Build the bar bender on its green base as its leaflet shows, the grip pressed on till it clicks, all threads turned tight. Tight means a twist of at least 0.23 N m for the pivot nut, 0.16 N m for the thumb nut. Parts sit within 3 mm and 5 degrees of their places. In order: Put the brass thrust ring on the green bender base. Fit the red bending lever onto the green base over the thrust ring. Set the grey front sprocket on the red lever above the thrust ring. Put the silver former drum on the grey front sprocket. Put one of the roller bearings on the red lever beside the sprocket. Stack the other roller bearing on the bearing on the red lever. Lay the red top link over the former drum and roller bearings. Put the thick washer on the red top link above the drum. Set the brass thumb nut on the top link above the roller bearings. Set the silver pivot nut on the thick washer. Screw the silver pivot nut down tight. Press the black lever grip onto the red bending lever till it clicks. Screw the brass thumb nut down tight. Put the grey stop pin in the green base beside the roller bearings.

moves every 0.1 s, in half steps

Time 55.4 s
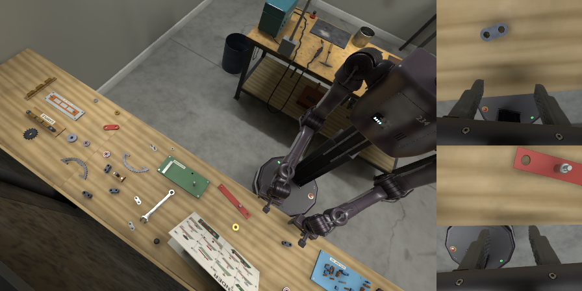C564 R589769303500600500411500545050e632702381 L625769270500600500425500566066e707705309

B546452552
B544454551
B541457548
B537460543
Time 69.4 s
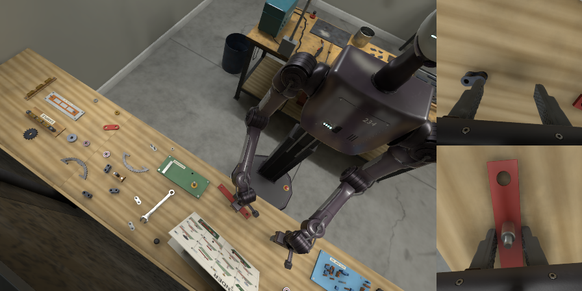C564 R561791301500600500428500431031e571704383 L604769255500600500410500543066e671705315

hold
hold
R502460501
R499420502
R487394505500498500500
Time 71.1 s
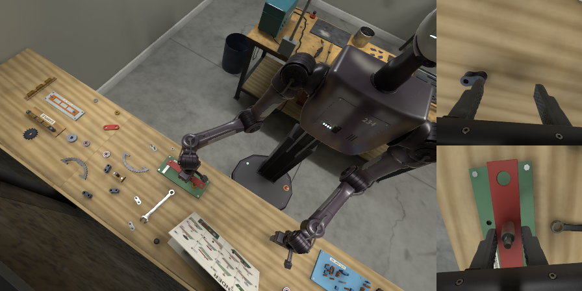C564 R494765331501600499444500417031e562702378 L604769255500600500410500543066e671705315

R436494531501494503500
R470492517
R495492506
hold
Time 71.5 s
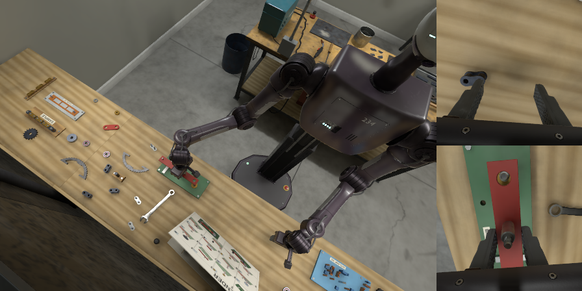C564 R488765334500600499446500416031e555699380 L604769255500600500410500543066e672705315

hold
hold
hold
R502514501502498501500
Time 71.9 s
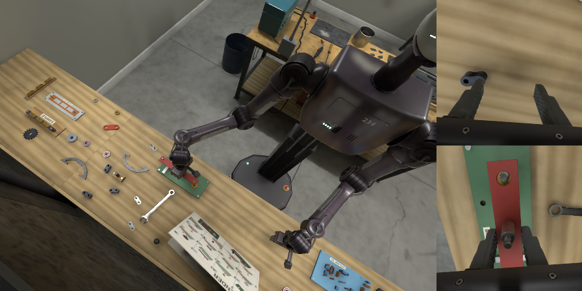C564 R488765334500600499446500416031e555699380 L604769255500600500410500543066e672705315

R504532500
R505536504
R503530504
R503514504
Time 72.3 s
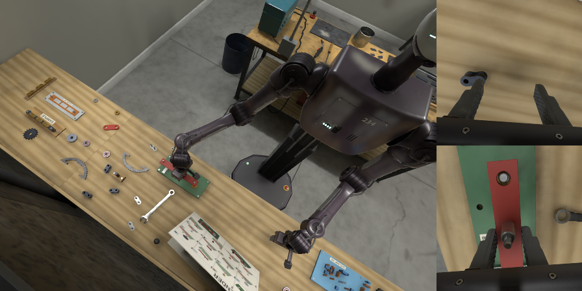C564 R488774334501600500447501415031e552698384 L604769255500600500410500543066e672705315

R504500502
hold
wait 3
R503492499
hold
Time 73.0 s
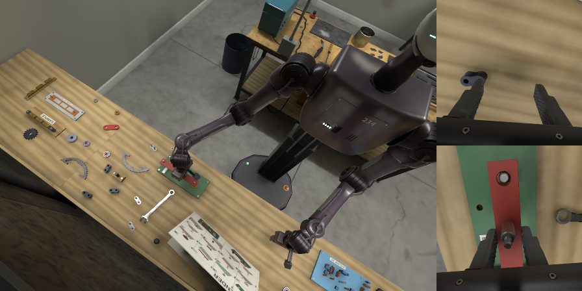C564 R488774334500600500447500415031e552698384 L604769255500600500410500543066e672705315

hold
R504494500
hold
hold
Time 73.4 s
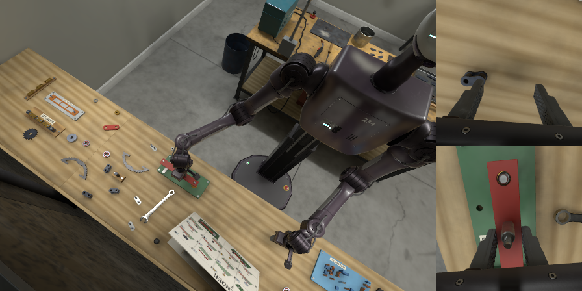C564 R488774334500600500447500415031e552698384 L604769255500600500410500543066e672705315

R504498502
R504500502
R502502501
R502504501
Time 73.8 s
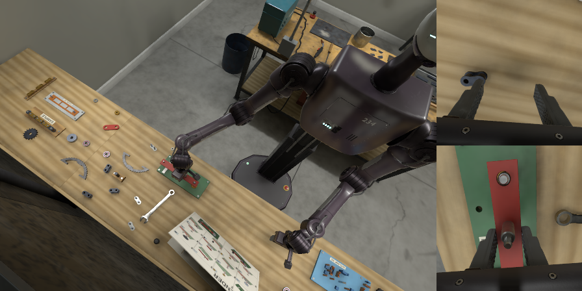C564 R488775334500600500447500415031e552698384 L604769255500600500410500543066e672705315

R502504501
R504506502
R504506502
R504504502
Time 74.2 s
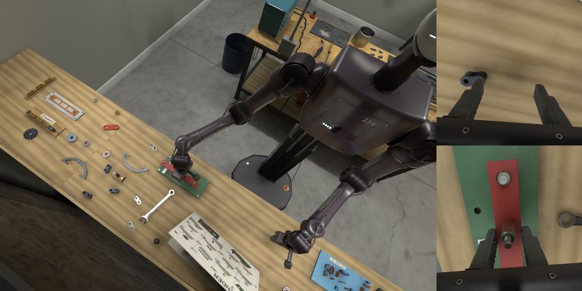C564 R488778334500600500447500415031e551697385 L604769255500600500410500543066e672705315

R503504499
R503506499
R504504502
R504504502
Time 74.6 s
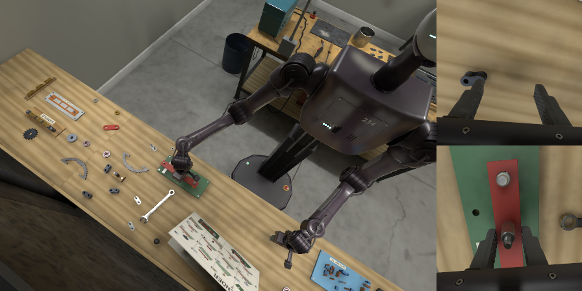C564 R488780334500600500447500415031e551697385 L604769255500600500410500543066e672705315

R502506501
R502506501
R504504502
R502504501
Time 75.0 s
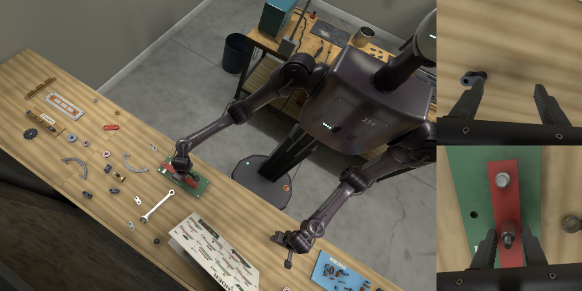C564 R488783334500600500447500415031e550697385 L604769255500600500410500543066e672705315

R504504502
R504504502
R504506502
R502504501
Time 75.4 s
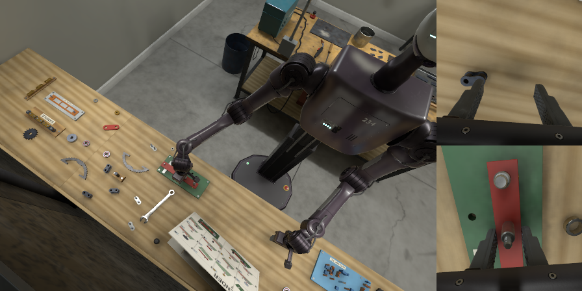C564 R488785334500600500446500416031e549696385 L604769255500600500410500543066e672705315

hold
R504500502
hold
R502496501
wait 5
R504498500500500500511
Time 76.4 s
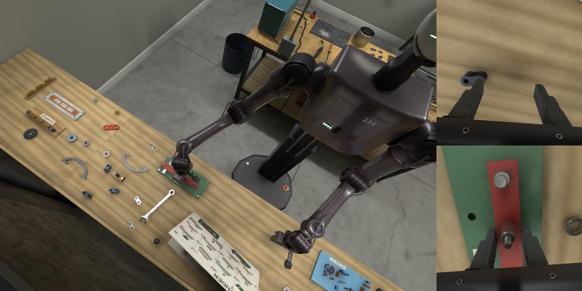C564 R488785334500600500447500415031e549696385 L604769255500600500410500543066e671705315

hold
hold
hold
hold
hold
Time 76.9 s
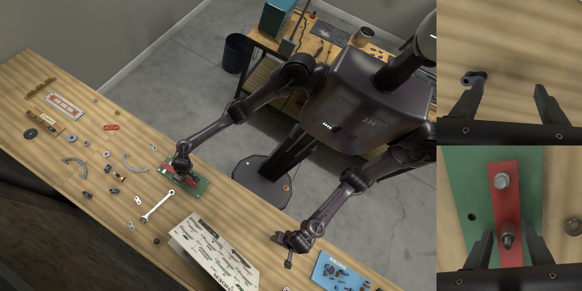C564 R488785334500600500447500415042e549696385 L604769255500600500410500543066e671705315

R504462500 L490492493
R505426498498500499500 L477488487
R508402493497500501500 L482490491
R519398483496500503506
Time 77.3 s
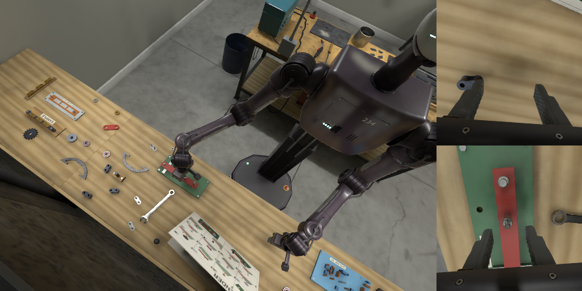C564 R489769332499600499447499415042e553698384 L601768253500600500410500543066e668704313

R547428458
R573468431500500500512
R585492416
R585502416500502500517
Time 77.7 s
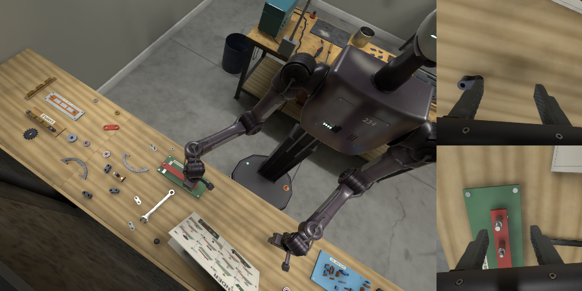C564 R504763317499600498447498415060e562701375 L601768253500600500410500543066e669704313

R586508417
R586508417501500498505
R586506417
R586504417500500500506
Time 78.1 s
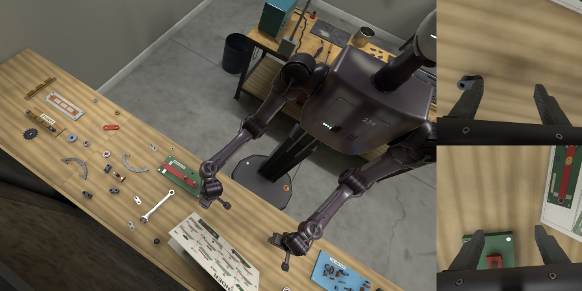C564 R523765299499600499446499416071e567702371 L601767253500600500410500543066e669704313

R586506417500500500500
R585506416500500500506
R584506418 L502498501
R580504421
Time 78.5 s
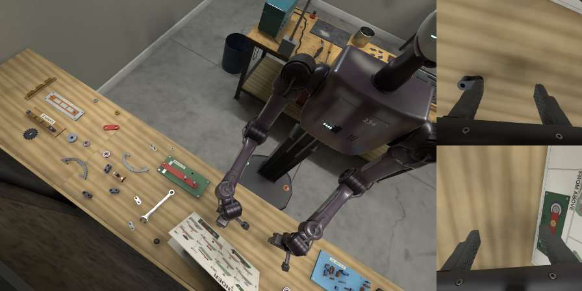C564 R541766280499600500446499416077e567700363 L601767253500600500410500543066e669704313

R566504436
R548502454
R527500475
R510498494501500498503
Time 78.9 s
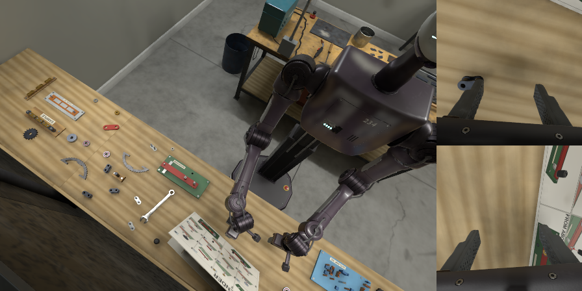C564 R550767271499600500446499416077e568697356 L601767253500600500410500543066e669704313

hold
hold
hold
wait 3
R500500504
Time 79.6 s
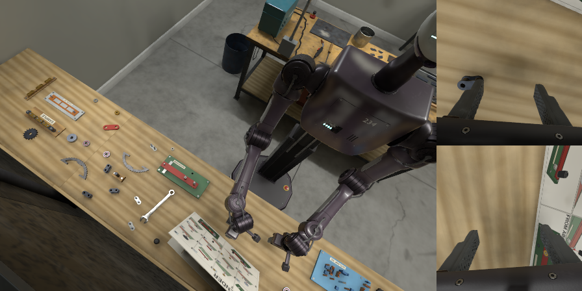C564 R550767271500600500446500416080e568697355 L601767253500600500410500543066e669704313

hold
hold
R501498503
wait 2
B500498500
B499495501
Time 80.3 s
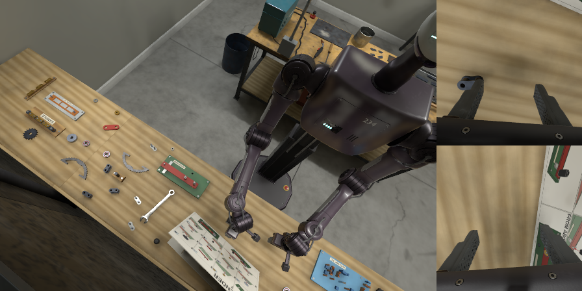C564 R549767272500600500446500416080e568697355 L601767253500600500410500543066e668704313

B499491501
B498487501
B498483502
B497479502
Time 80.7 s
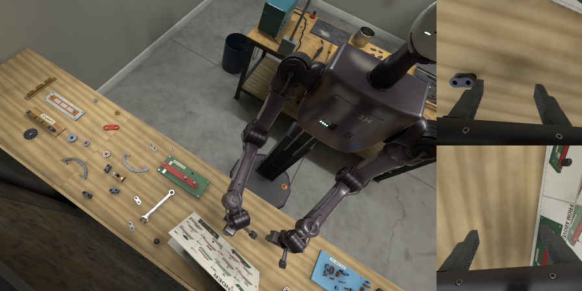C564 R546767275500600500446500416080e564697359 L597767256500600501409500542066e665704317

B497476502
B497473503
B497469504
B496466504
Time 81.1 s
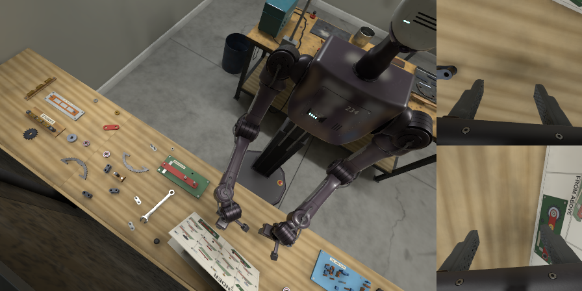C564 R537767282500600500447500415080e555697365 L589767263500600501409500542066e656704325

B495463504
B495460504
B495456505
B494453505
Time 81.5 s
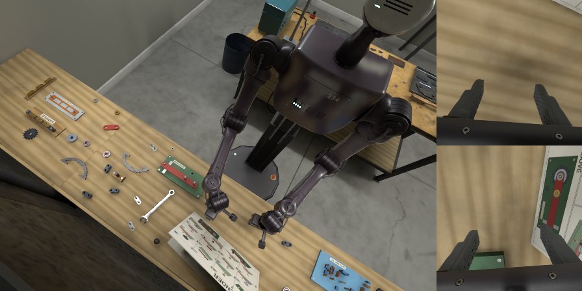C564 R525767291500600500448500414080e541697376 L577767274500600500408500540066e643704336

B494451505
B494449505
B493446506
B493444506
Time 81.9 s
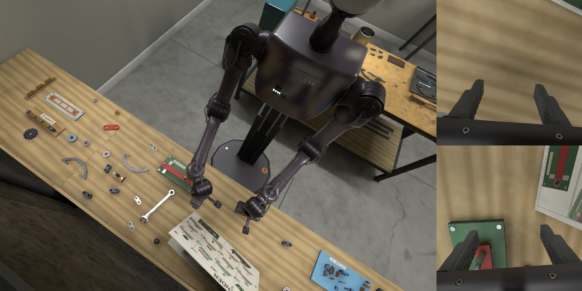C564 R509768304500600500450500414080e524697389 L561768288500600501408500539066e626704351

B493442507
B493439507
B492437507
B492436506
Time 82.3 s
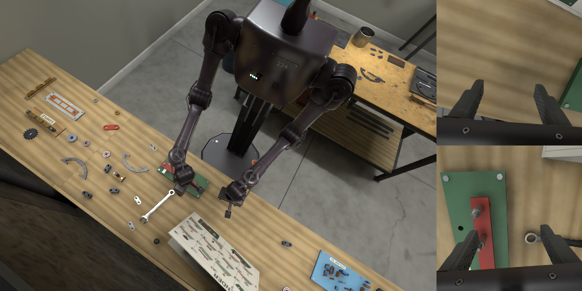C564 R489767318500600500452500412080e503697403 L542767303500600500407500537066e605704368

B492435507
B492434507
B492433507
B492432507
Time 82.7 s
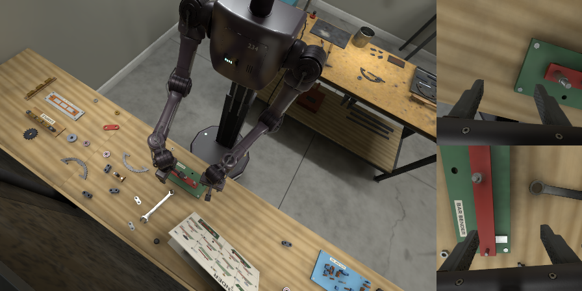C564 R468767334500600500453500411080e479697419 L521767320500600500406500535066e583704385

B492431508
B492431508
B492431508
B492430507
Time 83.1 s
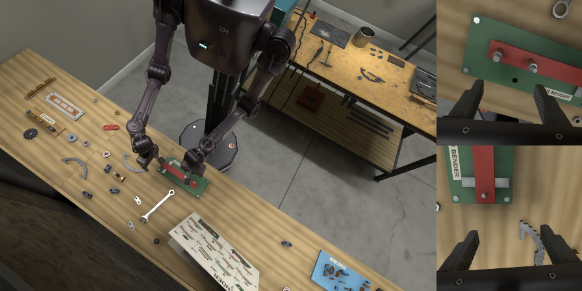C564 R445767349500600500456500410080e454697434 L498767336500600500405500533066e559704403

B491431507
B491432507
B492432508
B493433508
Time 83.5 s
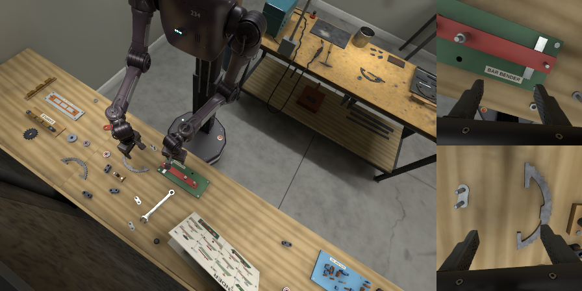C564 R422767365500600500458500409080e429697450 L475767353500600500405500530066e534704421

B492434507
B492435507
B492436507
B493438507
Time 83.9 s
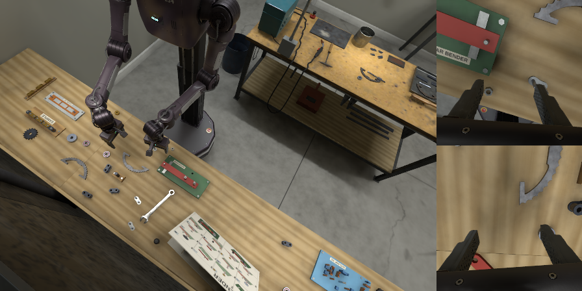C564 R399767378500600500460500408080e405697463 L453767367500600500404500528066e511704437

B493441506
B493443506
B493444506
B493446506
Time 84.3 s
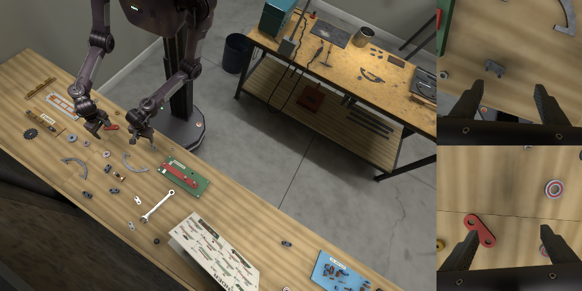C564 R379768390500600500461500408080e383697475 L433767380500600500404500526066e490704451

B494449506
B494452505
B495455505
B495458504
